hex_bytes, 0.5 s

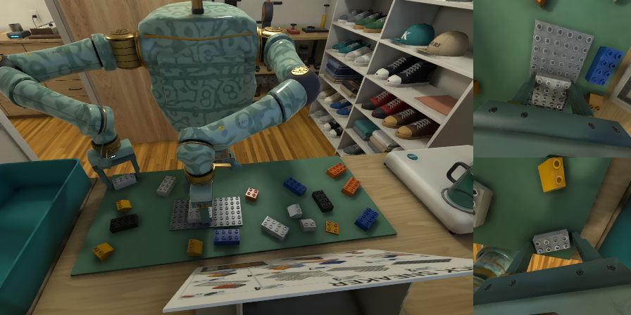R -353 496 477, 0 100 0, -84 0 -55, 77. L -81 490 363, 1 100 0, 8 0 -100, 62. Base. Camera 1366, 0 65 76, 100 0 0

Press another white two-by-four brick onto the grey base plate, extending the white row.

8057FA7FF8008008008638018017FC8008008004C1800800800
